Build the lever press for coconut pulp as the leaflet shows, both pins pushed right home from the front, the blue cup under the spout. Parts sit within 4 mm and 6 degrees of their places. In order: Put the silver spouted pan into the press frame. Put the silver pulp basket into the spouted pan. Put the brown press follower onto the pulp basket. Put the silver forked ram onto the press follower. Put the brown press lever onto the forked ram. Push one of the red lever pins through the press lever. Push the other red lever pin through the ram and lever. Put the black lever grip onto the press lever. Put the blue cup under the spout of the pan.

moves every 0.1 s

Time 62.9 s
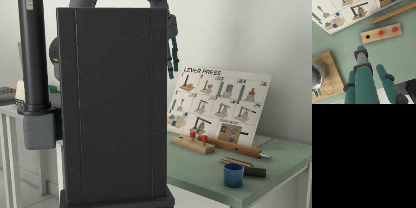C512 R510549607515594531594497465050e457458550

B491493514
B495497507
hold
hold
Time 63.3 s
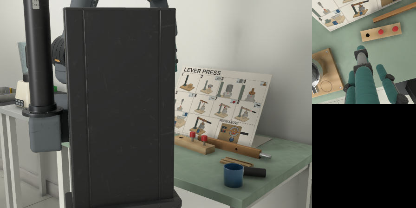C512 R509549606514594532595497467050e458458547

hold
hold
hold
hold
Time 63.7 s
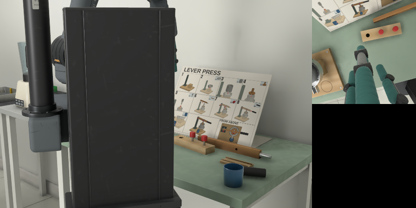C512 R509549606514594532595497467050e458458547

hold
hold
R509508499
R520517497500499501500
